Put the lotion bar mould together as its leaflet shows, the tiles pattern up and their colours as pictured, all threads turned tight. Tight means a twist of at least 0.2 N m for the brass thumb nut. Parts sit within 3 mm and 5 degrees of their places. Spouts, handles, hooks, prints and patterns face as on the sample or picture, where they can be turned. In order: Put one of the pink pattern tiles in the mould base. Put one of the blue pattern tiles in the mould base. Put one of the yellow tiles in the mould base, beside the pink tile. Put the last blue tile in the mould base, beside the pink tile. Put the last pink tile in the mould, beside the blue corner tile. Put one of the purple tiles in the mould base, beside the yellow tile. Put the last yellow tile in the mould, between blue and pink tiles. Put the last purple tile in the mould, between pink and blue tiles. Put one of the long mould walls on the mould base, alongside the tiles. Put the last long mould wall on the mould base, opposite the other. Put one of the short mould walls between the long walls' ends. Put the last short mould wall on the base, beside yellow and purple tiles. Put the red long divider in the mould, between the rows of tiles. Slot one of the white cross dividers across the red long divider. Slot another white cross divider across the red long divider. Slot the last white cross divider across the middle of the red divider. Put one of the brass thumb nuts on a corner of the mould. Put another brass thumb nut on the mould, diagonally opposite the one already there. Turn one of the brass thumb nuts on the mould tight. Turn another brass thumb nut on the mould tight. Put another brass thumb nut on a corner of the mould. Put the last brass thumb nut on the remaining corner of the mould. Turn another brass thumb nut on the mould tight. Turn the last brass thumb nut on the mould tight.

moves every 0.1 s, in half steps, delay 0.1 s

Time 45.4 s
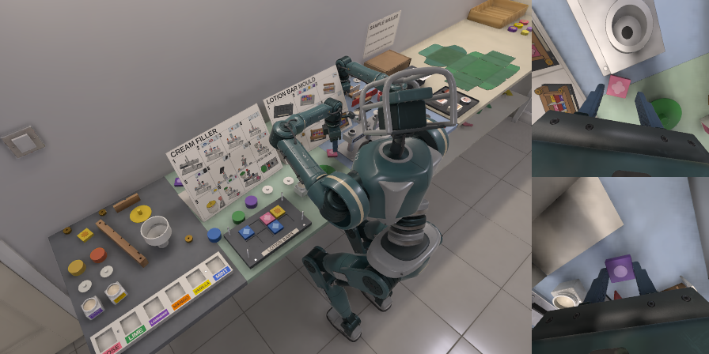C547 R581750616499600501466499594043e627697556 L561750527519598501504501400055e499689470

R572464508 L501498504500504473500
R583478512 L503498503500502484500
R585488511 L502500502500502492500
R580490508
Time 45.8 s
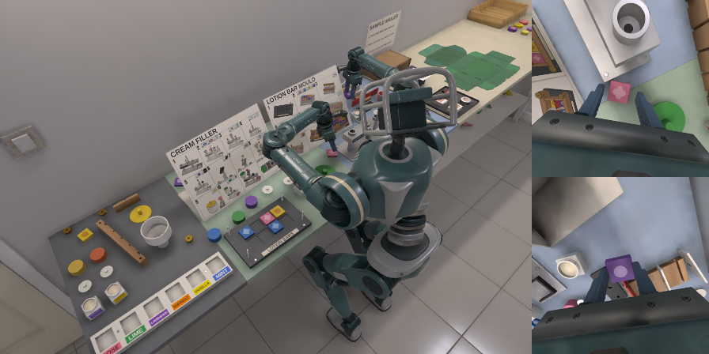C547 R597743619499600501466499594043e640695555 L561750528537593501501501400055e495694468

R558478501
R529462491
R495446479
R471432470
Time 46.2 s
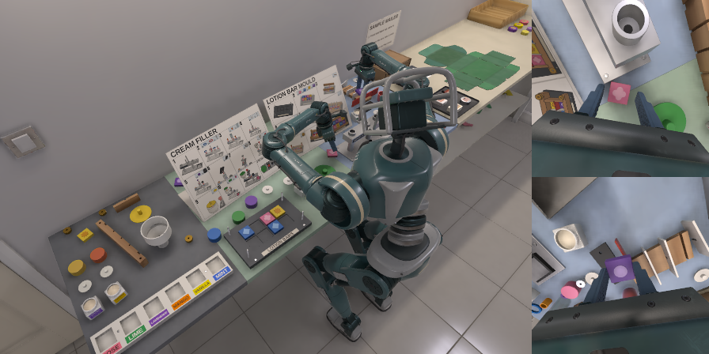C547 R608737618499600501466499594043e646692554 L561750528537593501501501400055e495694468

R459424464
R455424463
R452422462
R453424464
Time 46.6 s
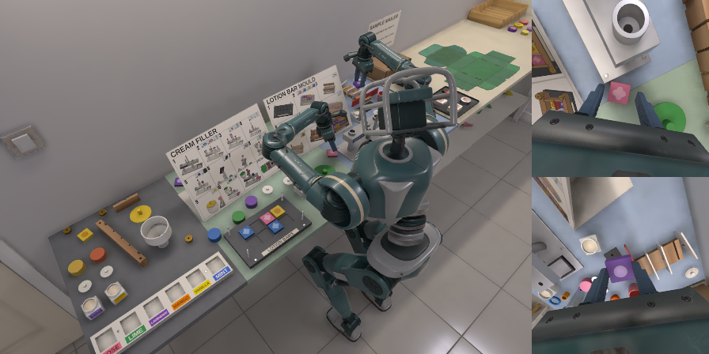C547 R598720610499600501466499594043e643685553 L561750528537593501501501400055e495694468

R458432469
R465442473e474462494
R475458481e484466491
R487474487e490478494
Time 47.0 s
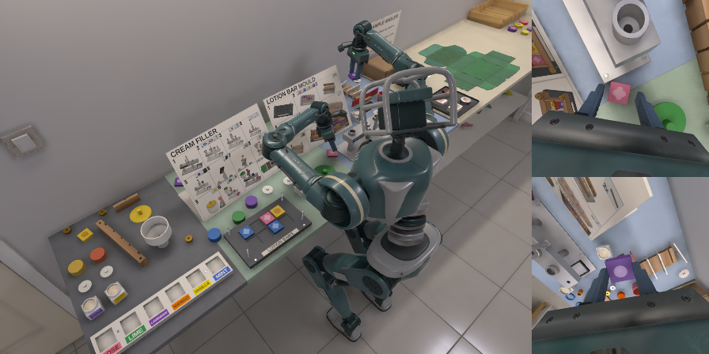C547 R590706603500600501466499594043e638678552 L561750528537593501501501400055e495694468

R495490495
R498498500
hold
hold
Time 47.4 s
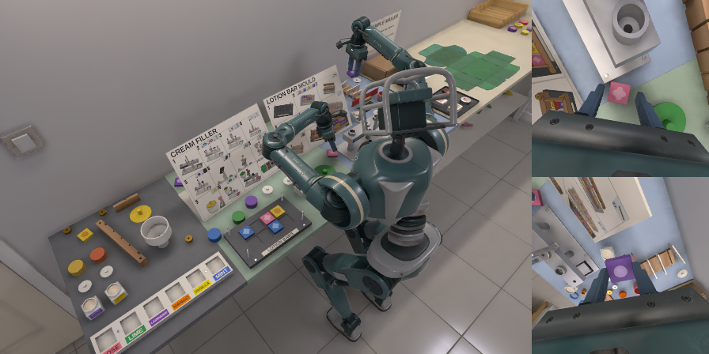C547 R589704602500600500466499594043e637677552 L561750528537593501501501400055e495694468

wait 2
L500504498
L500510498
L500518498500498500500
L500524498
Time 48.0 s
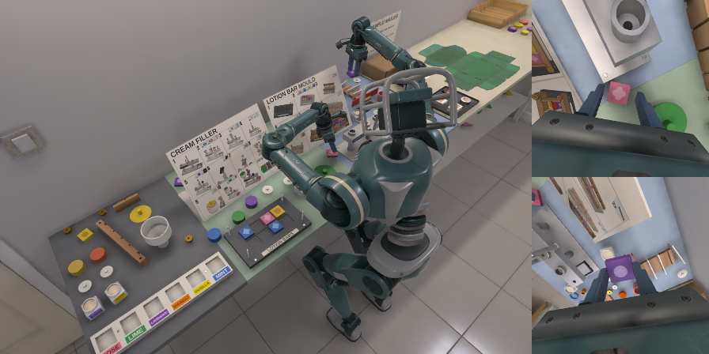C547 R589704602500600500466499594043e637677552 L561752528537593501501501400055e494695468

L500528500
L502530500
L502528500
L500522500
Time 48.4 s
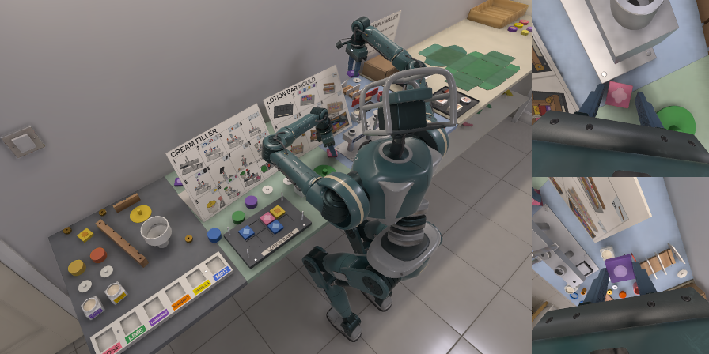C547 R589704602500600500466499594043e637677552 L561758528537593501502501400055e494698469

L500514500
L500508498
L500504500
hold
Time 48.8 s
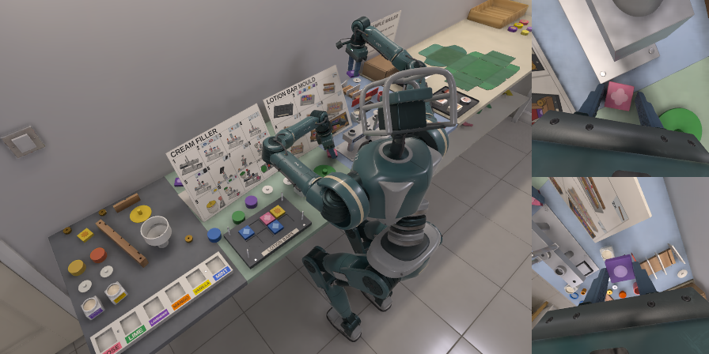C547 R589704602500600500466499594043e637677552 L561760527537593501502501400055e494700469

L500500500
hold
L500500500500498500491
hold
hold
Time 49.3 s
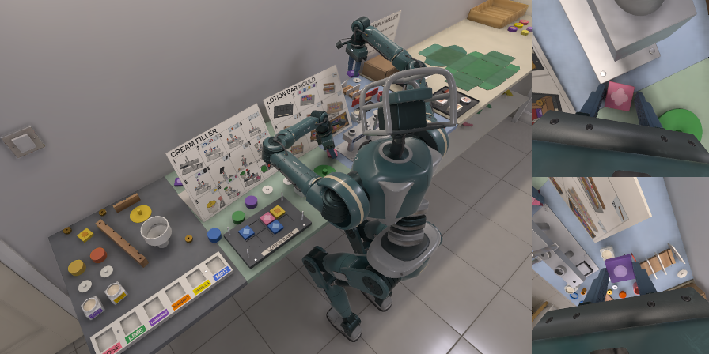C547 R589704602500600500466499594043e637677552 L561760527537593502503501400046e494700469

L500500500500502500491
hold
L500500500
hold
L500500500500498500491
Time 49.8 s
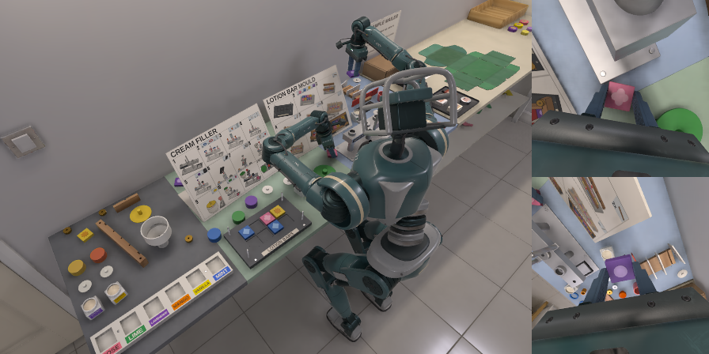C547 R589704602500600500466499594043e637677552 L561760528537593501502501400043e494700469

hold
L500500500500500500500
hold
L500498500
L500488500
L500472500
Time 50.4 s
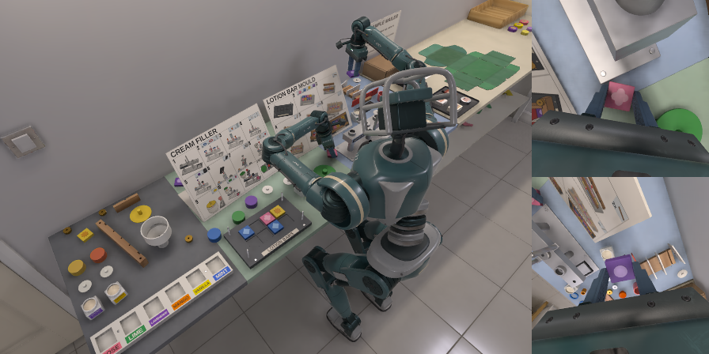C547 R589704602500600500466499594043e637677552 L561760528537593501502501400043e494699469

L500448498
L500426498
L498408500e503446495
L498400500
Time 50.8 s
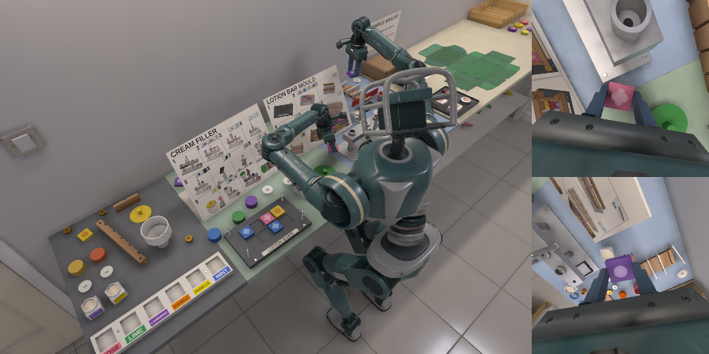C547 R589704602500600500466499594043e637677552 L561747527537593502502501400043e494691468

L500406500
L500420500
L502442500
L500464500
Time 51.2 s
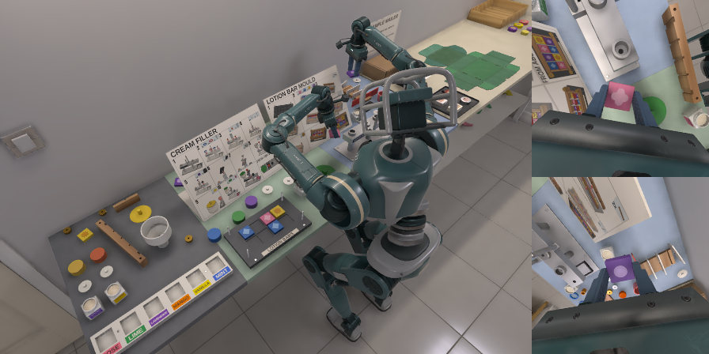C547 R589704602500600500466499594043e637677552 L561727527537593502502501400043e496682467

L500484502
L500496502
L500500500
hold
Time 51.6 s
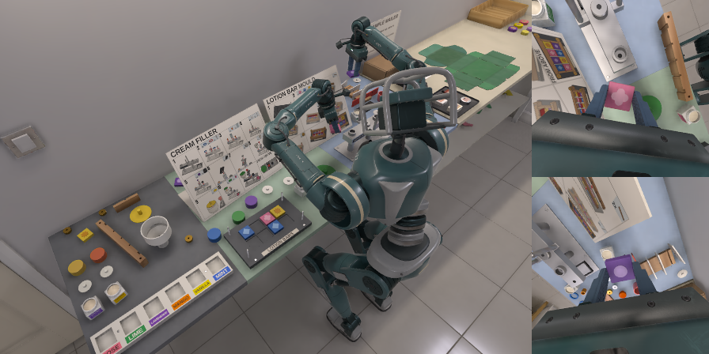C547 R589704602500600500466499594043e637677552 L561724527537593502502501400043e496681467

hold
B499501498
B497503495
B495506492
B492509489
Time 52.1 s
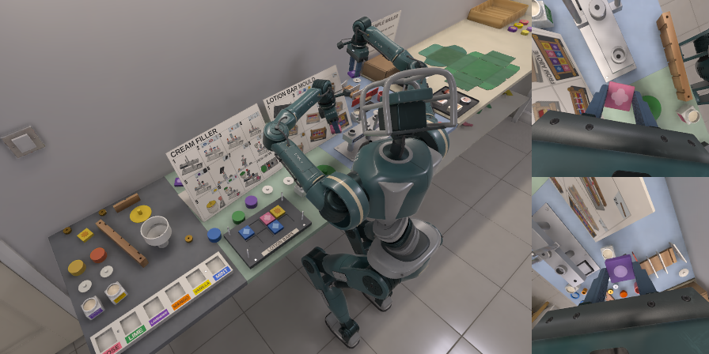C547 R591704601500600500467499594043e638677549 L562724526537593501501501400043e496681466

B490512486
B488514482
B486516479
B484518476
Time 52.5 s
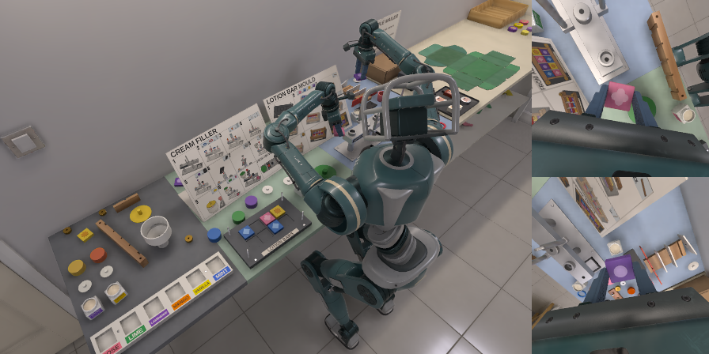C547 R598704593500600500472499596043e643677539 L566724520537593499496501400043e497681464

B482521473
R500498498 B481523471
B479525468
B478527465
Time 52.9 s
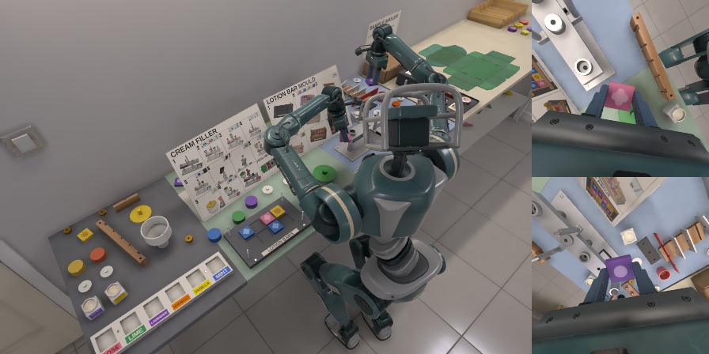C547 R610704579500600501481499598043e649677521 L571724509537593496487501401043e497681459

B476530462
B475531461
B473532459
B472534456
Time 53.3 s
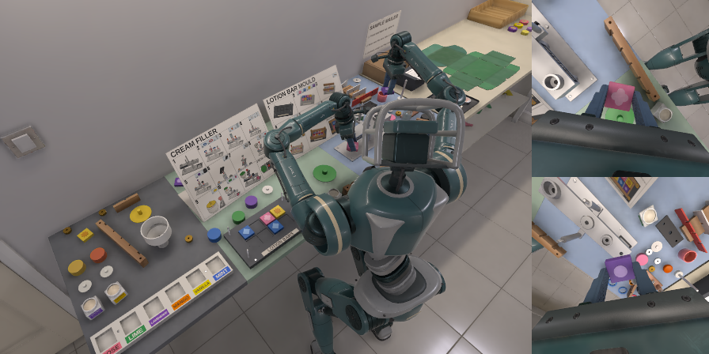C547 R623704559500600501493499600043e656677496 L576724494536593491475501403043e497681454

B471536454
B470537453
B469538452
B469538452
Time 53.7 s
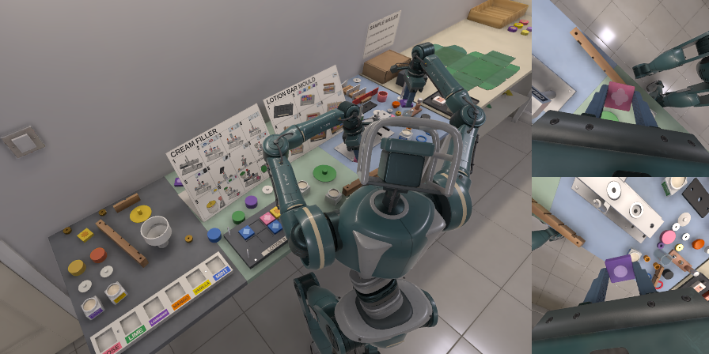C547 R636704532500600501508499600043e659677466 L580724476534593486461501408043e496681447

B468539450
B468540449
B467540449
B467541449
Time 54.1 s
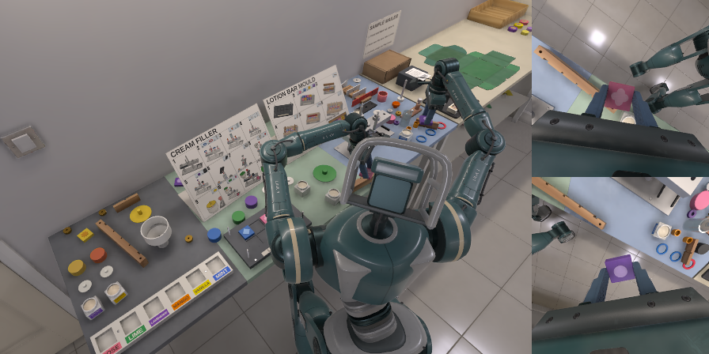C547 R646704502500600501523499597043e658677433 L581724455532593481447501415043e494681440

B467541449
B467541449
B468540449
B468540449
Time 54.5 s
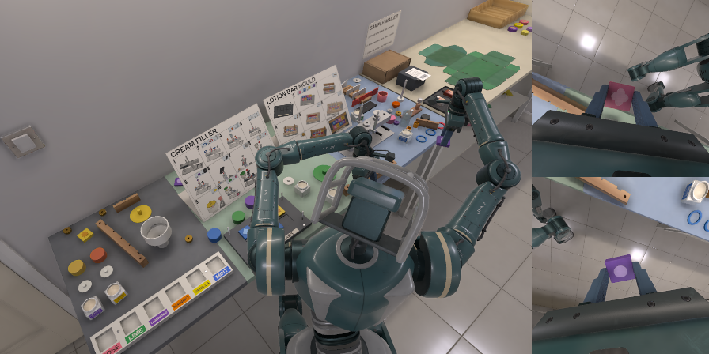C547 R650704471500600501538499592043e651677401 L579724434528593476434501425043e490681434

B468539450
B469538451
B470537453
B471536455
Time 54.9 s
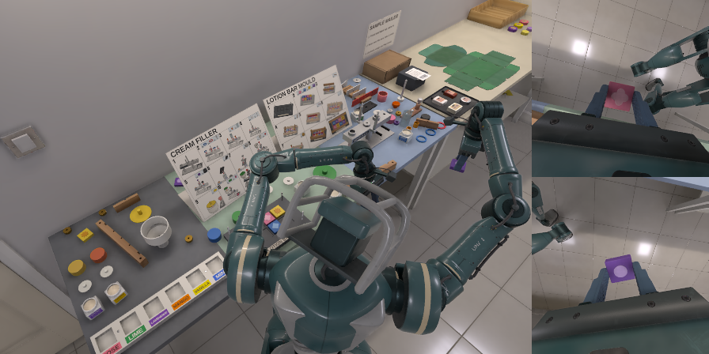C547 R650704440500600501552499585043e640677371 L574724415524593472423501436043e486681428

B472534456
B473533457
B473532459
B474531462
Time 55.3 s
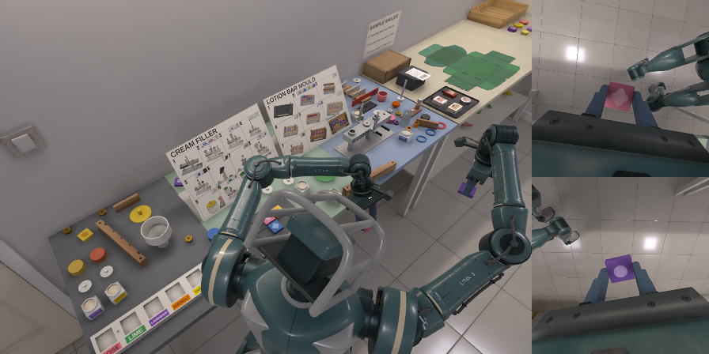C547 R646704414500600501563499578043e627677346 L567724399520593469415501447043e482681424

B477528465
B479526467
B480524468
B481522471
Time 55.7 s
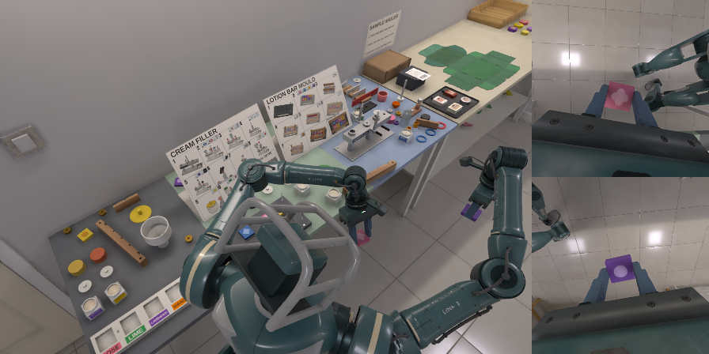C547 R640704394500600501571499571043e614677329 L560724387517593467410501456043e478681421

B483520475
B485517478
B487515480
B489513483
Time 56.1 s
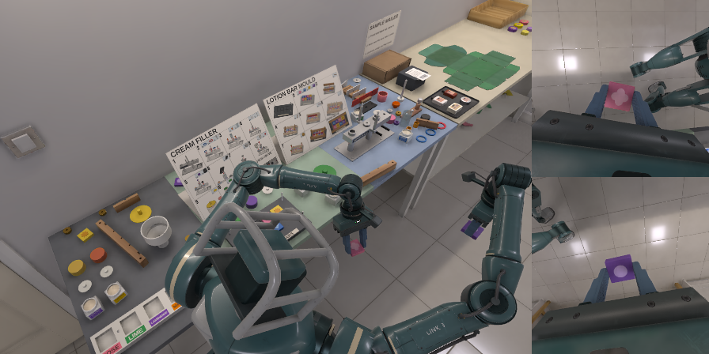C547 R635704380500600501576499565043e604677317 L555724379515593466407501462043e475681419

B492510487
B494507490
B496505494
B497502497
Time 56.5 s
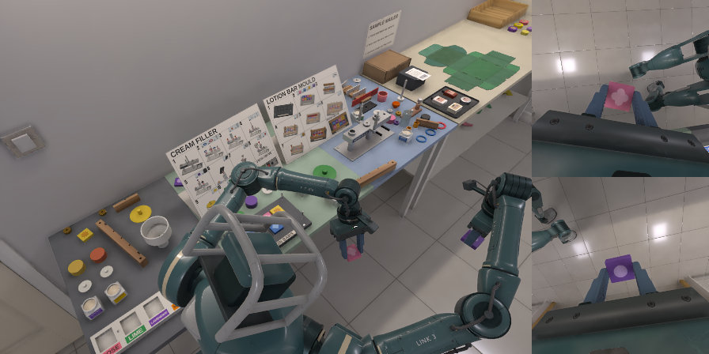C547 R632704374500600501578499563043e600677312 L552724376513593465406501465043e474681418

hold
hold
hold
hold
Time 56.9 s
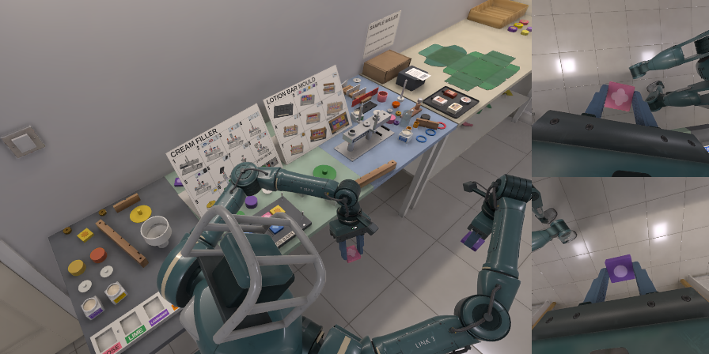C547 R632704374500600501578499563043e600677312 L552724376513593465406501465043e474681418

hold
R490504502 L489502505500498500500
R477510507e502498489 L476504510
R460518513e503496485 L455508520500496500500
R445524519 L439512528500492500500
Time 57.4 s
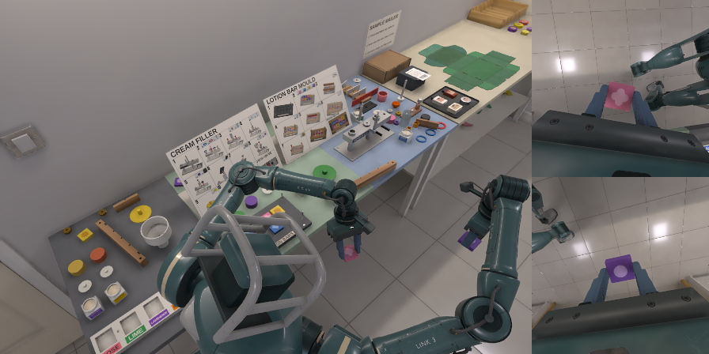C547 R628705375500600501578499563043e600676310 L549725377514593465407501464043e468682421

R427532523 L422516534500490500500
R418538527 L412518539500490500500
R414540528 L409518539500488502500
R416538527 L409518539500488502500
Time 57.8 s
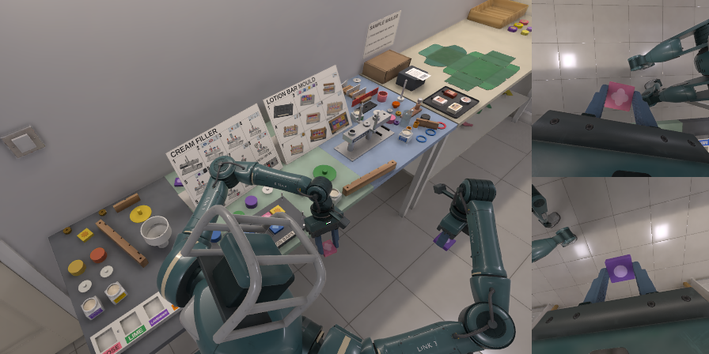C547 R612713380501600501578499563043e601679309 L531728385517593467410501457043e448684430

R423534524 L409518539500490502500e397508515
R437528521 L409518539500490502500e395510508
R456520514 L410516539500490500500e391516500
R473514508 L411518541500490500500e393520492
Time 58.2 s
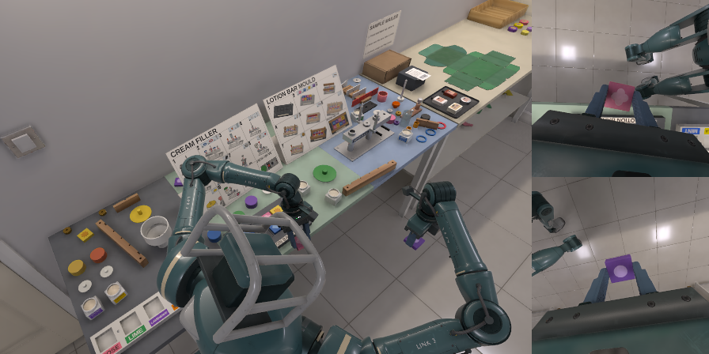C547 R596720385500600501578500563043e601681311 L510732394520593469414501449043e424687431

R487506505 L409518541500490502500e394520483
L409518539500488502500
L412520539500488502500
L418524537500490502500
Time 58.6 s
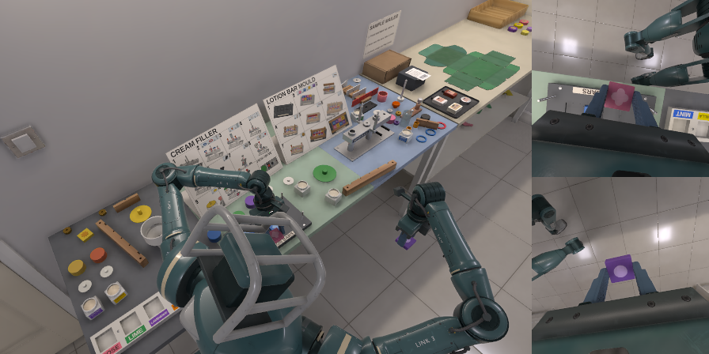C547 R593722386500600501578500563043e601681312 L490736403523593470419501442043e400692426

L435536529500492502500
L452546521
L474550512500498500500
L489548505
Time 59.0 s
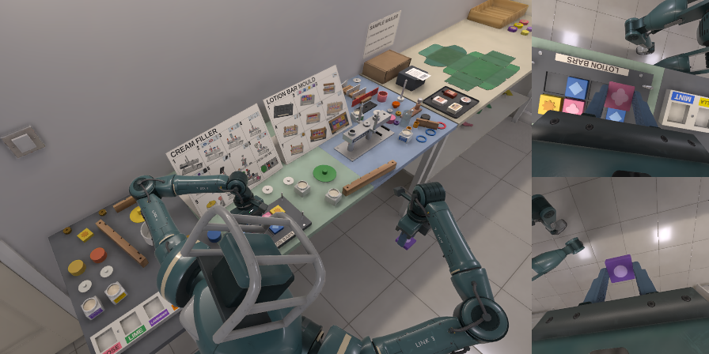C547 R594722386500600501578500563043e601681312 L476745408524593471422501438043e388698419

L496534501
L500518500
L500508502
hold
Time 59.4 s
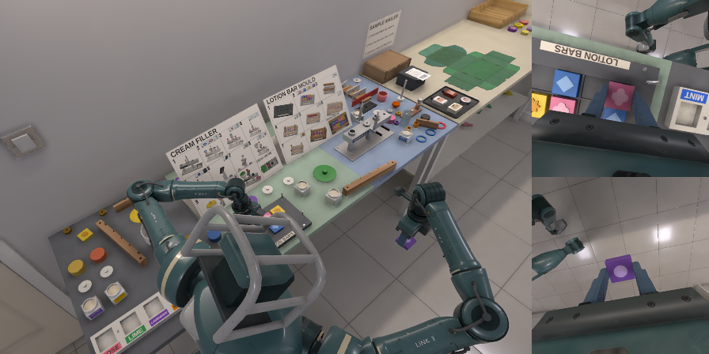C547 R594721386500600501578500563043e601681312 L476752409524593471422501438043e388699419

hold
hold
L500502498
L500506498
L500512498
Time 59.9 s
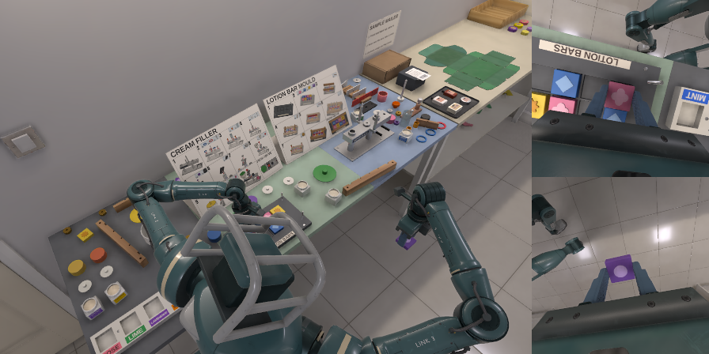C547 R594721386500600501578500563043e601681312 L476752409524593472422501437043e387699419

L500516498
L500516498
L500514498
L500510500
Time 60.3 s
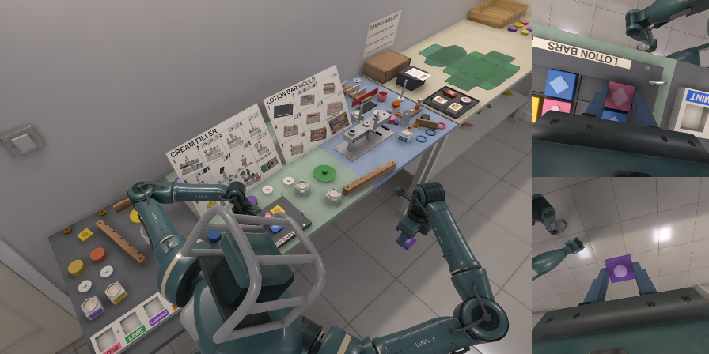C547 R594721386500600501578500563043e601681312 L475756408524593471422501438043e387700419

L500506500
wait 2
L500500500
hold
L500500500500498500510
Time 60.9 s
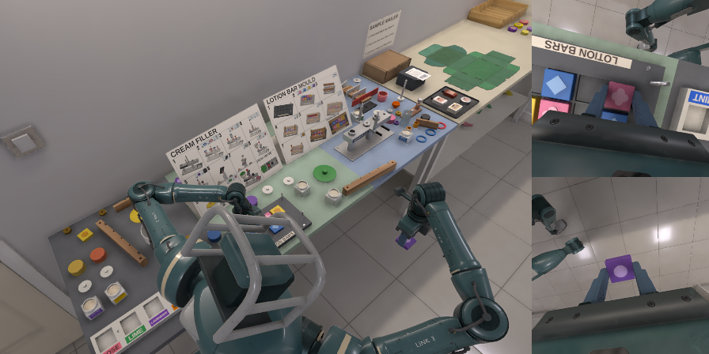C547 R594721386500600501578500563043e601681312 L475757408524593472422501438043e387701419

L500500500500498500505
hold
hold
hold
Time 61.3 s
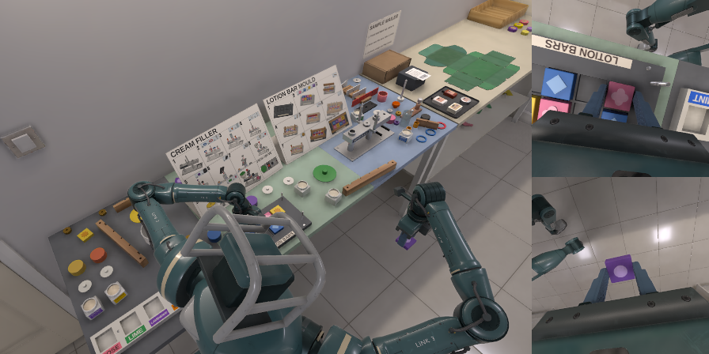C547 R594721386500600501578500563043e601681312 L475757408524593472422501437048e387701419

hold
R489502505 L500488500500500500507
R474504514 L500474500
R452508525 L498452500e502478498
R432512536e485490540 L498434500
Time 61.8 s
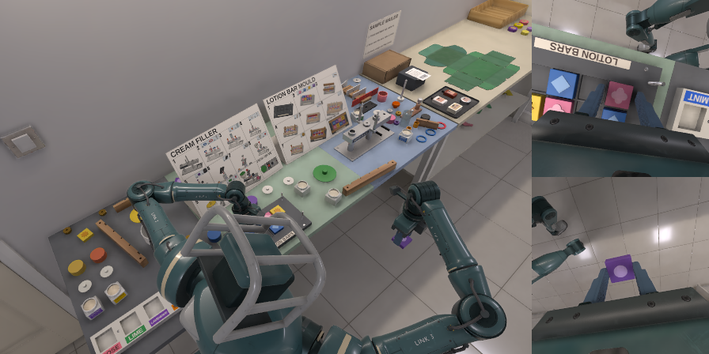C547 R588722389500600501578500563043e600681315 L475751408524593472422501437055e387698419

R418516544e479488550 L496422501
R410518547 L488418503500496502500
R406520548 L470430503500490502500
R405518551 L450450505501486504500
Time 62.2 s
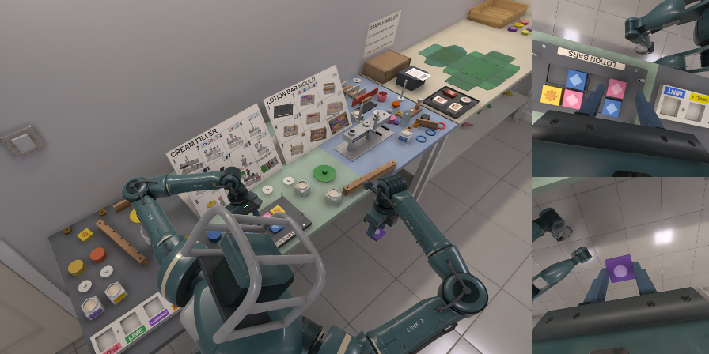C547 R569726398500600500578500563043e594679328 L472734409524593473425501434055e385694417

R405518551 L428474508501478506500
R407516550 L412490510503472505500
R404518549 L402498510503470505500
R404518549 L398500511504470507500
